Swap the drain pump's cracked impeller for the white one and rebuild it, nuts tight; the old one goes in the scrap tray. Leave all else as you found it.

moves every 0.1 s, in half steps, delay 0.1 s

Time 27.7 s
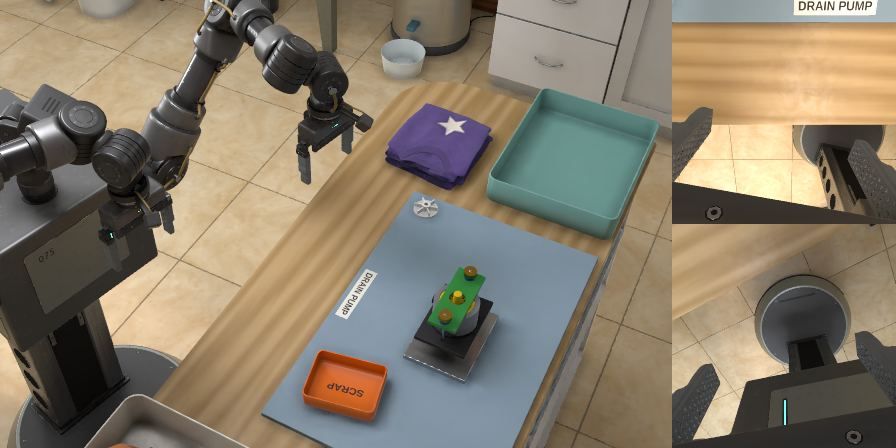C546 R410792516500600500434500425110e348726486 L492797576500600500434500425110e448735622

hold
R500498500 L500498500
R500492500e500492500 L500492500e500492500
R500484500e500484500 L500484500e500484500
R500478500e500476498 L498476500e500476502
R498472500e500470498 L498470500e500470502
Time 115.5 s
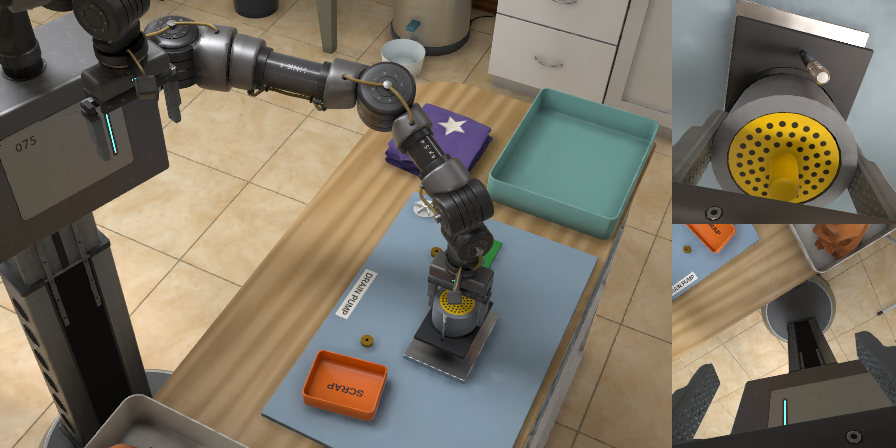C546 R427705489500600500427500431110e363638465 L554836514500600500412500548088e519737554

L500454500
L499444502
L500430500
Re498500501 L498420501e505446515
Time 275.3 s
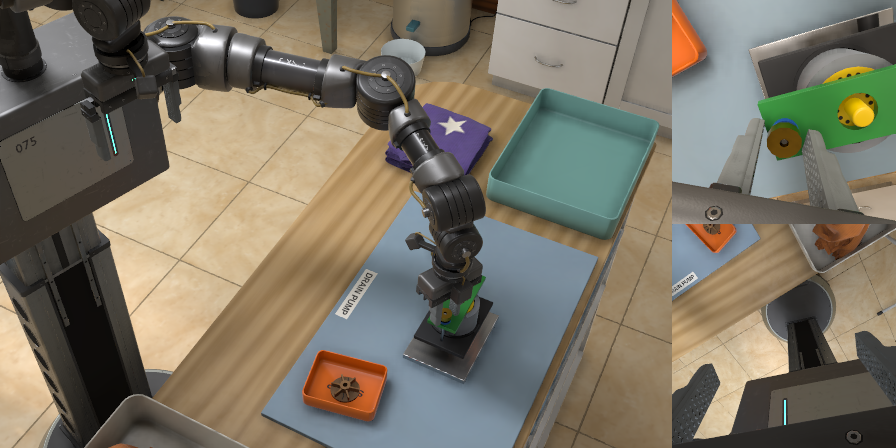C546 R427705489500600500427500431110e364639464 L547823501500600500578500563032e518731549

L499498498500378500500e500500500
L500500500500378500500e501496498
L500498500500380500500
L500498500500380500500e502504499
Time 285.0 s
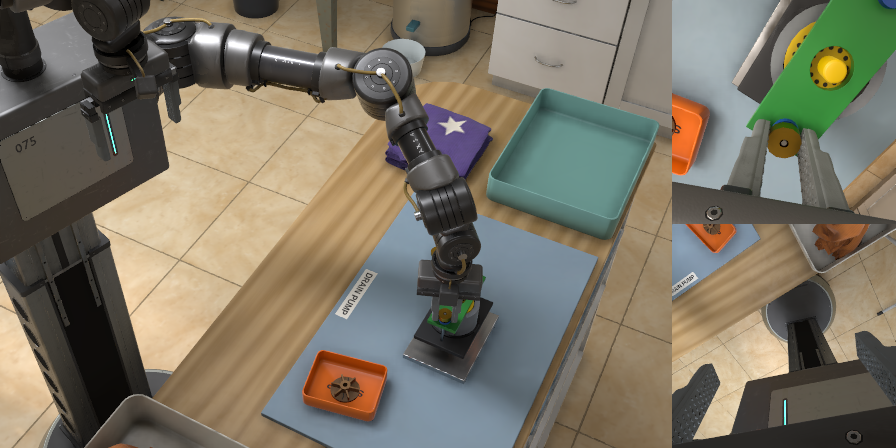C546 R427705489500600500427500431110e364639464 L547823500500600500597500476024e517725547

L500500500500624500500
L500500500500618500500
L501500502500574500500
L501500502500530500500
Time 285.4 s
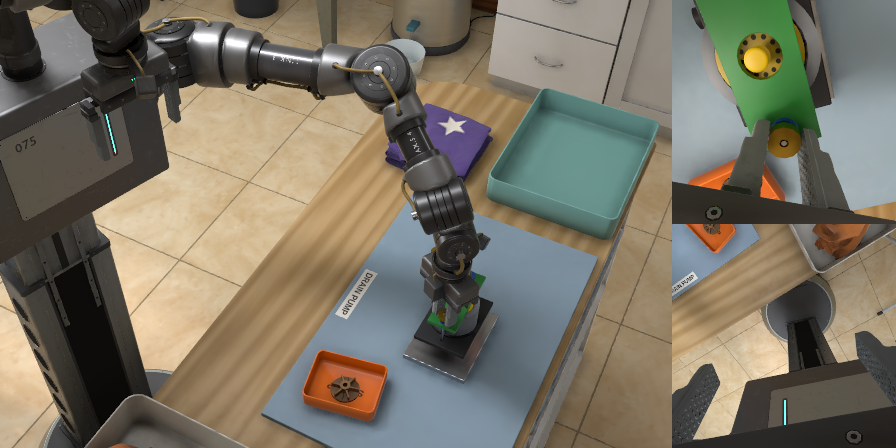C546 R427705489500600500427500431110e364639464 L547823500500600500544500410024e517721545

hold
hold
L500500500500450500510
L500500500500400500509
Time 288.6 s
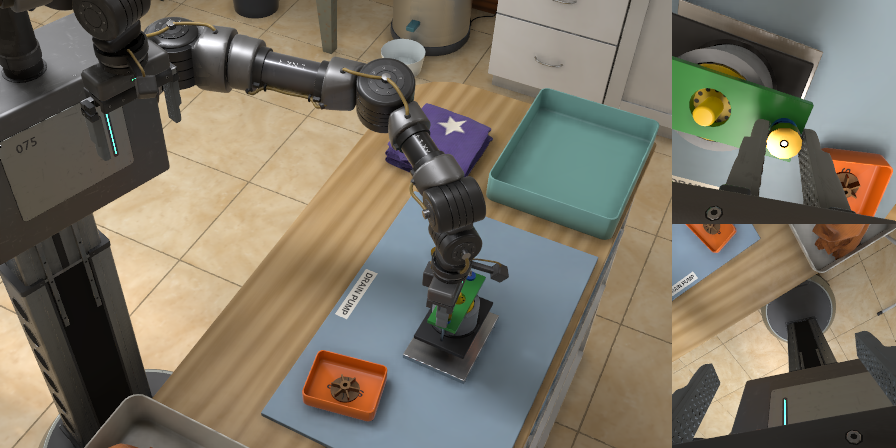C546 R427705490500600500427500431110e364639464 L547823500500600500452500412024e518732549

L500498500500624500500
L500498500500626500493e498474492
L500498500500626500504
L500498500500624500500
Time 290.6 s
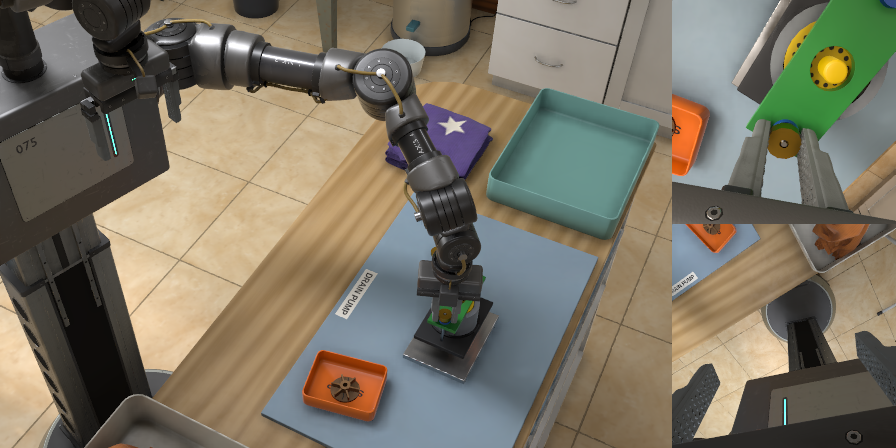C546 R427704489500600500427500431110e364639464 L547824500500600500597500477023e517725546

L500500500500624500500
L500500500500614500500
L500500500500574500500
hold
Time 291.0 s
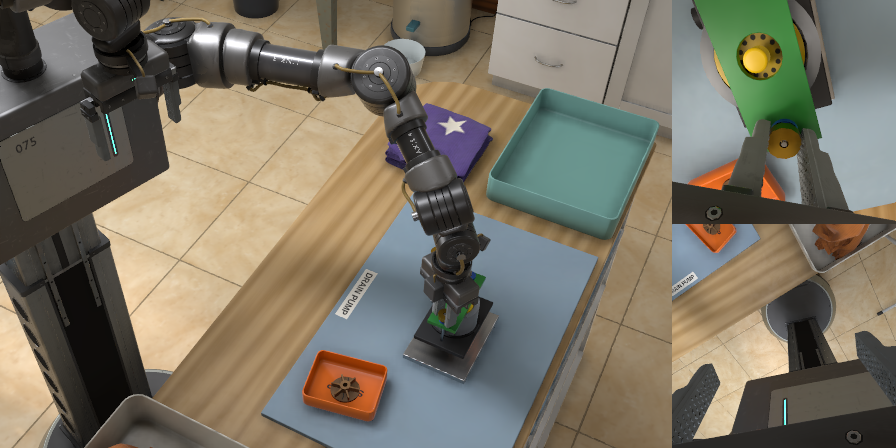C546 R427705489500600500427500431110e364639464 L547824500500600500545500410023e517722545

hold
L500500500500500500500
hold
L500500500500476500510
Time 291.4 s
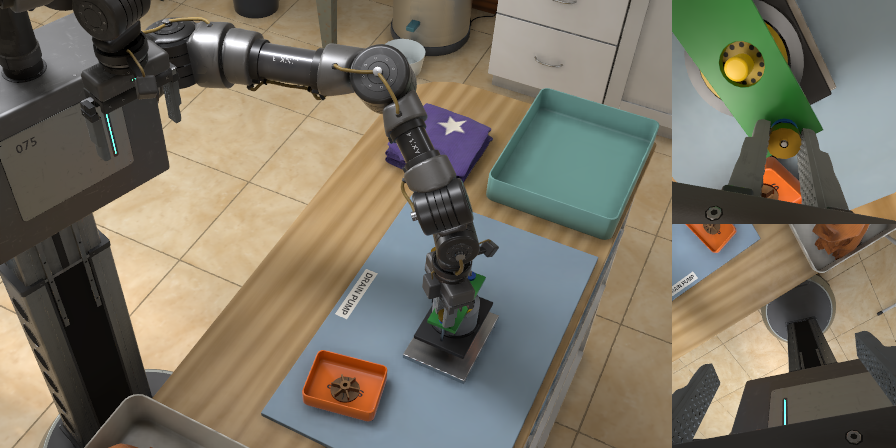C546 R427705489500600500427500431110e364639464 L547824500500600500532500405023e517721545

L500500500500432500500
L500500500500398500500
L500500500500386500500
L498500501500386500500
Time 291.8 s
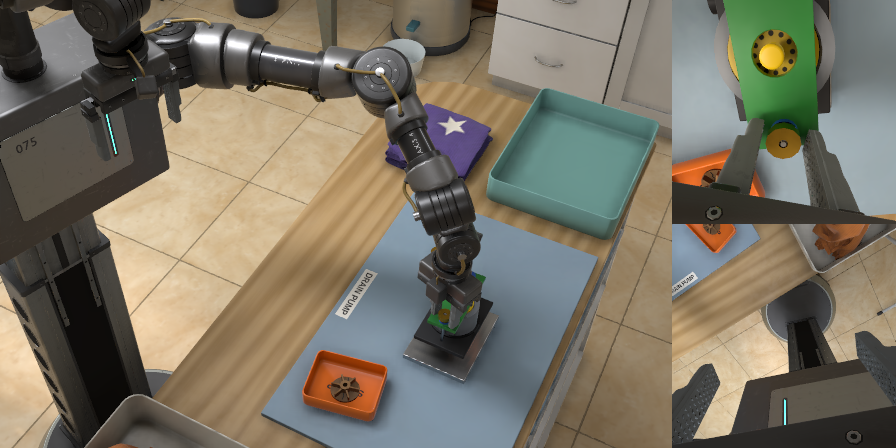C546 R427705489500600500427500431110e364639464 L547824500500600500575500433033e517724546

L498498501500386500500
L501498502500384500500
L500500500500386500500
L500500500500386500500
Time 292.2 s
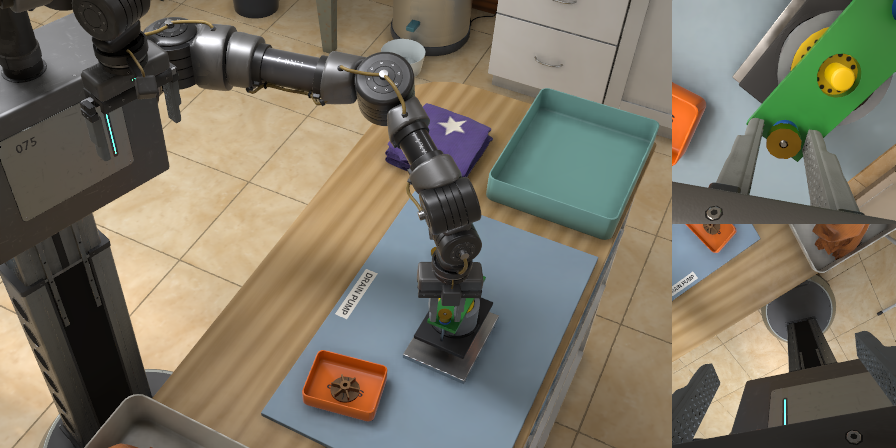C546 R427705489500600500427500431110e364639464 L547823501500600500600500509033e518728548

L500500500500386500500
L500498500500384500500e499510504
L498500501500386500500
L500500500500436500485e499492498
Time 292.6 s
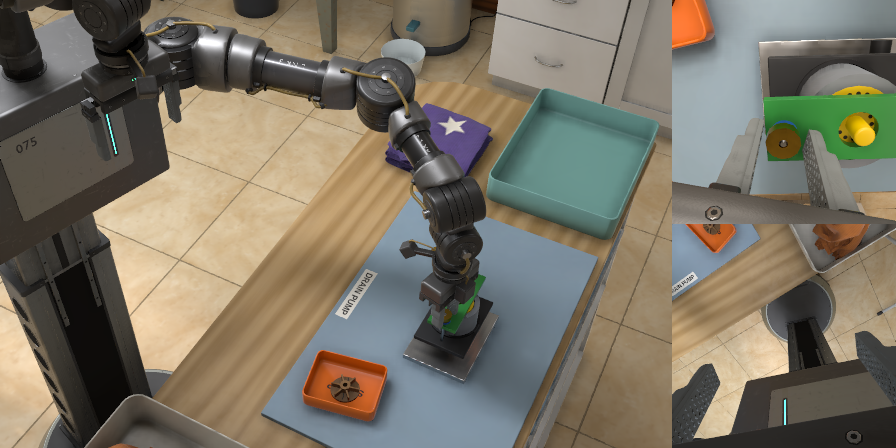C546 R427705489500600500427500431110e364639464 L547823500500600500561500579033e518732549

L500500500500520500500
L499498498500588500500
L498500499500612500500
L500500500500614500500
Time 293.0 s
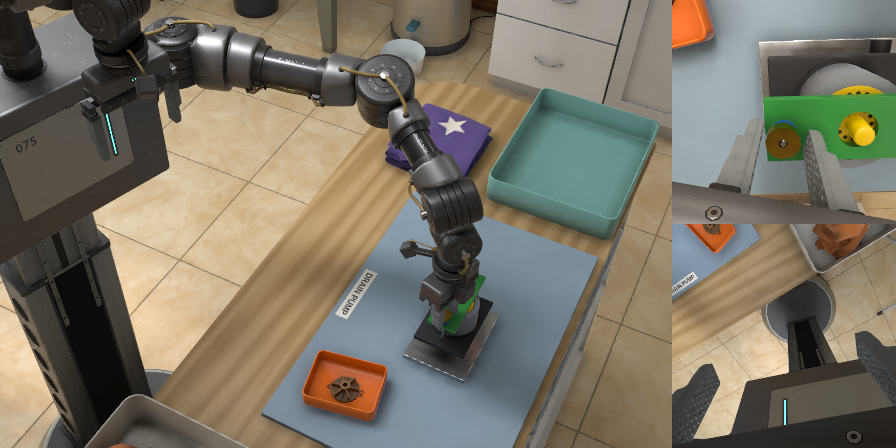C546 R427705489500600500427500431110e364639464 L547823500500600500576500565033e518730548

L500500500500614500500
L498498501500614500500
L500498500500614500500
L500498500500616500500e501494498
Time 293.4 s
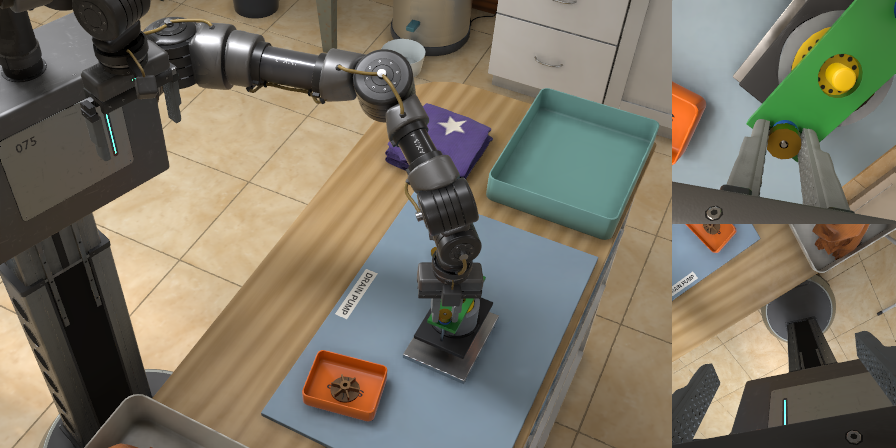C546 R427705489500600500427500431110e364639464 L547824500500600500599500489024e518726547

L500498500500614500492
L500498500500614500500e501492498
L500498500500614500500
L500498500500588500500
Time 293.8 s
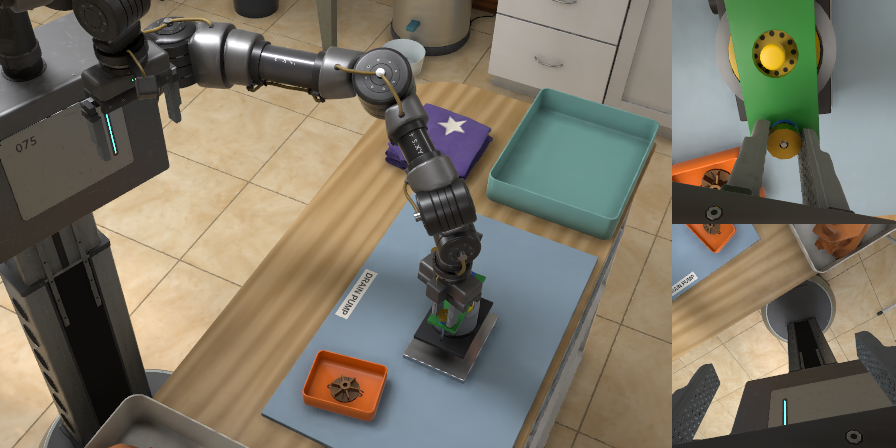C546 R427705489500600500427500431110e364639464 L547824500500600500560500420024e517724546

L500498500500546500500
L500498500500514500500
hold
hold
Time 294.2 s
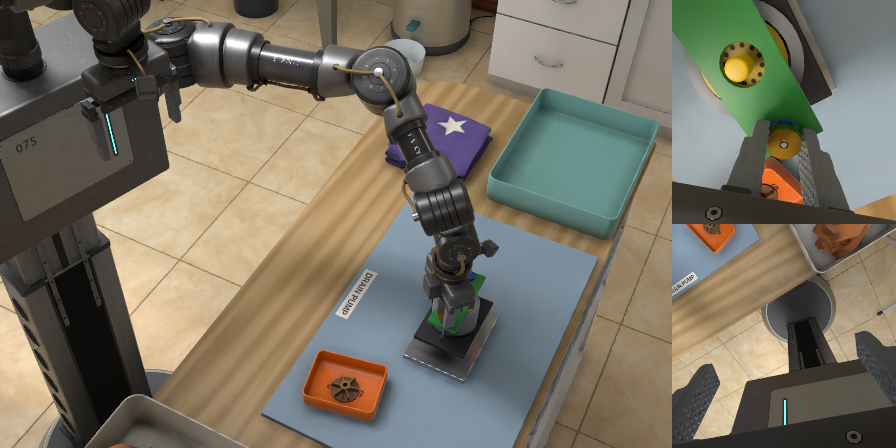C546 R427705489500600500427500431110e364639464 L547824500500600500532500405024e517722545

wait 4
L500496500
hold
hold
L500496500500500500514
hold
hold
L498498501
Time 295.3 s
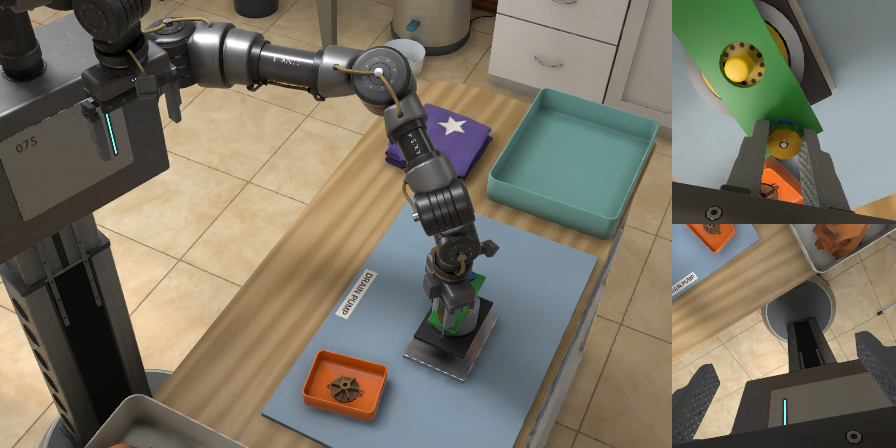C546 R427705489500600500427500431110e364639464 L547823500500600500533500405031e517722545

hold
hold
L500496500500496500500
L500490500500488500500
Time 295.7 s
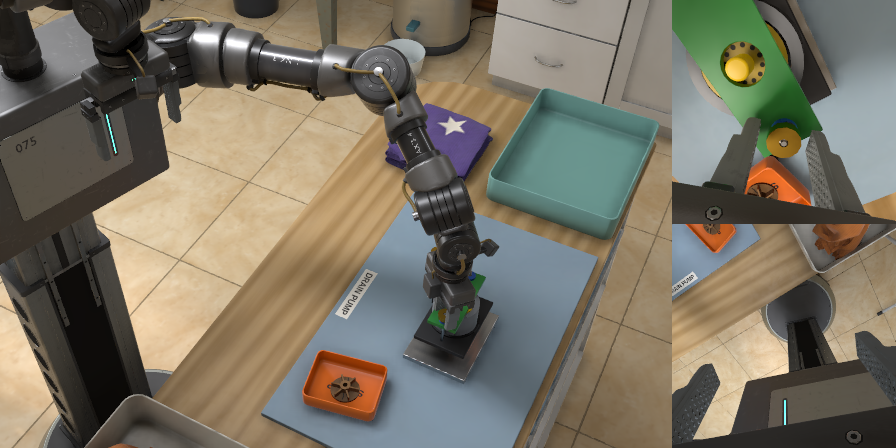C546 R427705489500600500427500431110e364639464 L547823500500600500533500406038e517722545

L500476500500472500500
L498462501500456500500
L499454504500440500500
L500458515500426500500
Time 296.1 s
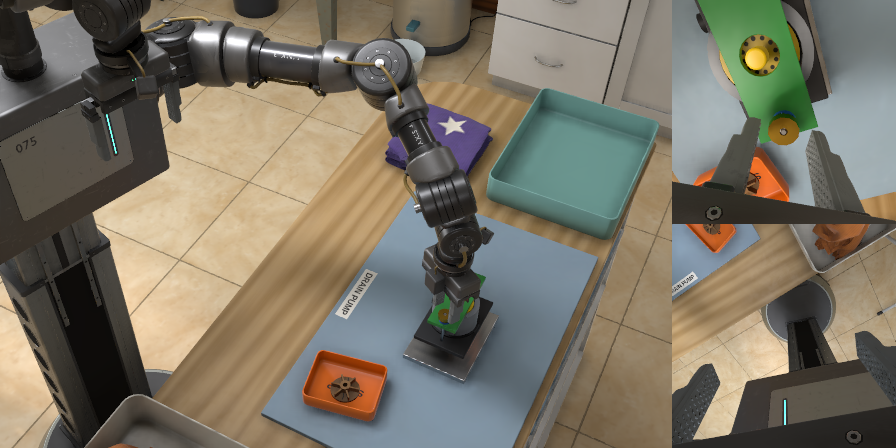C546 R427705489500600500427500431110e364639464 L547817500500600500554500416038e517720547

L501472531500416500500
L503490549500406500500
L503504564500400500500
L505508570500396500500
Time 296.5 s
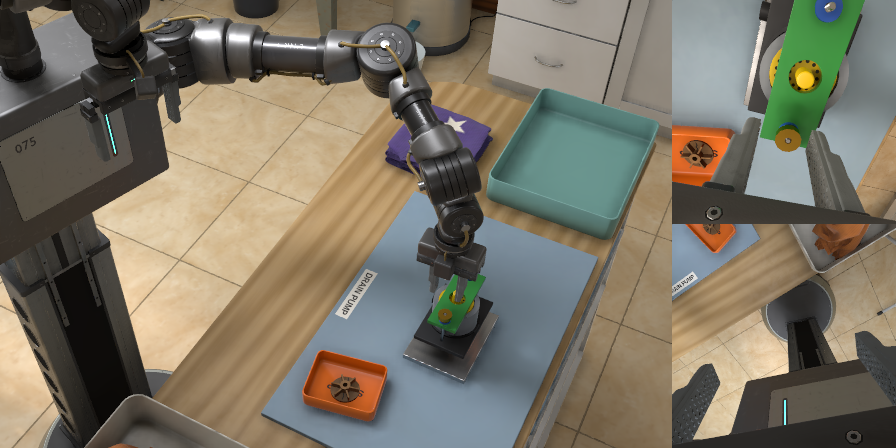C546 R427705489500600500427500431110e364639464 L547813510500600500596500473038e520720559

L502508568500394500500
L502508568500392500500
L502508568500394500500
L504508568500394500500e499512565
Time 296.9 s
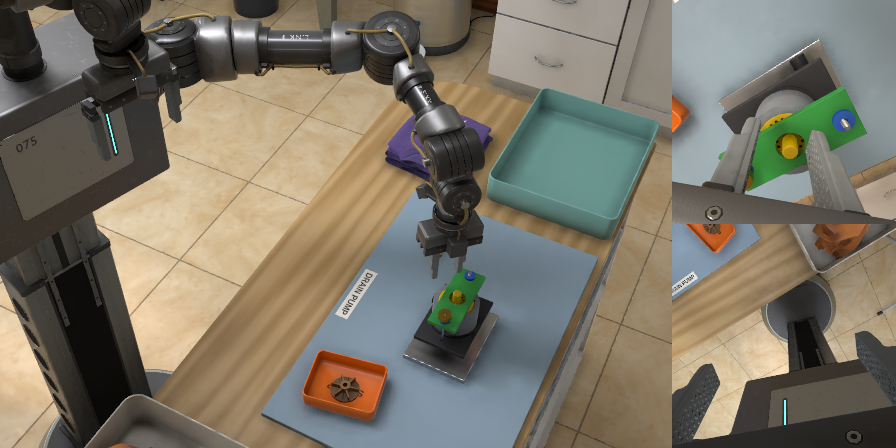C546 R427705489500600500427500431110e364639464 L548815524500600500588500547038e521724574

L504508568500394500500e496510562
L502508568501392502500e495502558
L502508568501392502500e494500556
L504508568500394500500e490504557
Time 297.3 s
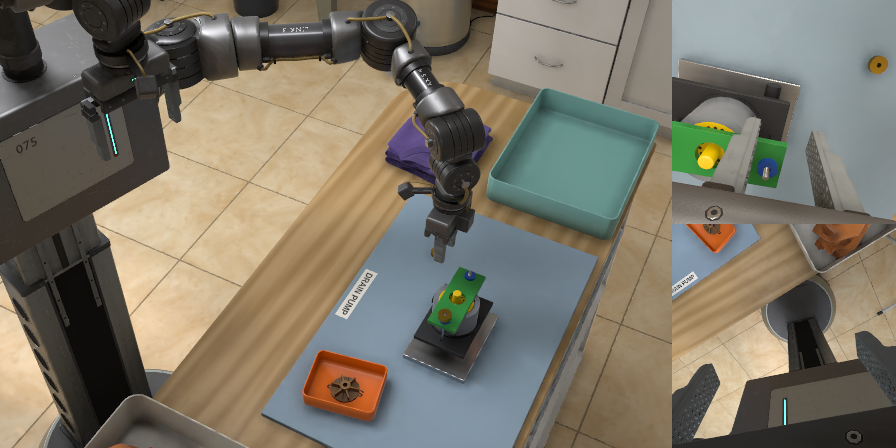C546 R427705490500600500427500431110e364639464 L549816537500600500540500592038e520725584

L504508568500394500500
L503508570500392500500
L502508568500394500500
L504508568502394499500
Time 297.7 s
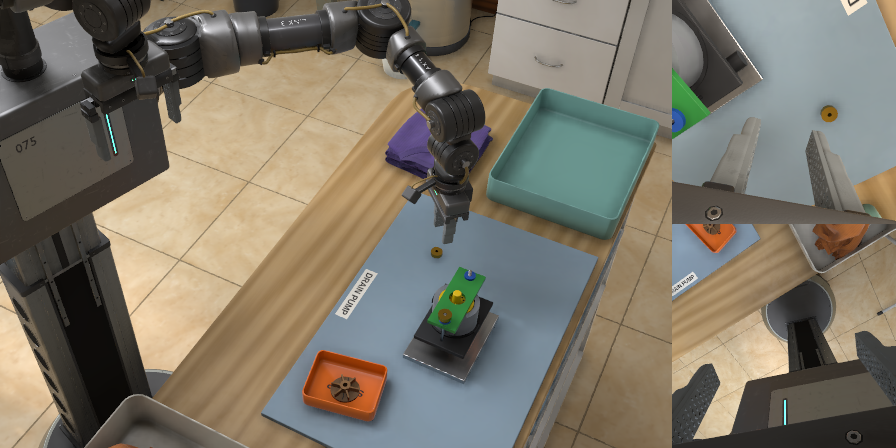C546 R427705489500600500427500431110e364639464 L550818551500600499465501594038e518727596

L504510566500394500500
L503514564500394500500
L503530556500394500500
L502552541500396500500e496516514
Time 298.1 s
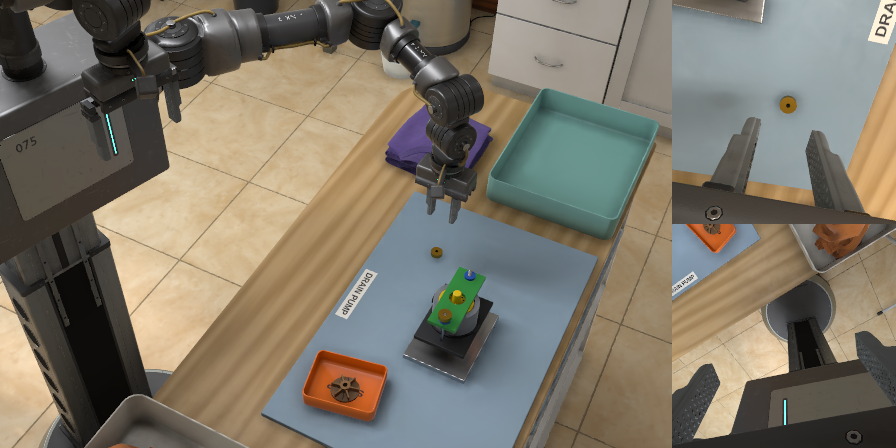C546 R427705490500600500427500431110e364639464 L551822566500600500406500534038e514731608

L503574529500402500500
L502586512500412500500
L499584504500426500500
L500572500500440500500
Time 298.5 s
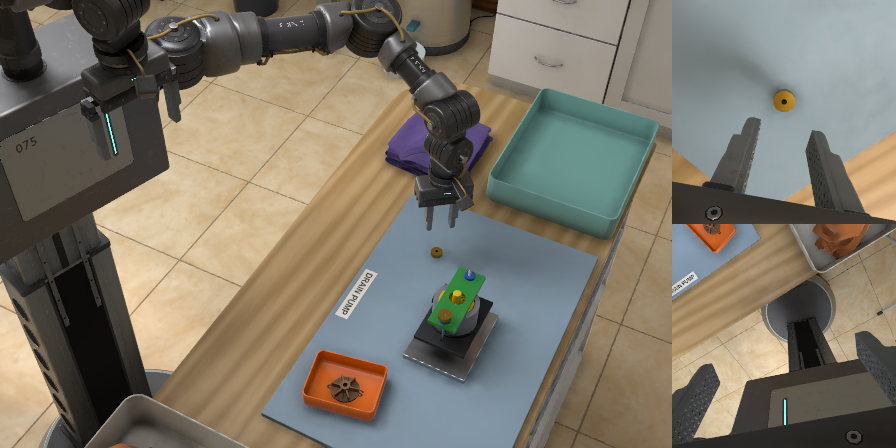C546 R427705490500600500427500431110e364639464 L551837570500600500403500477038e514735607

L499554498500460500500
L498538501500478500500
L498522501499490498500
hold
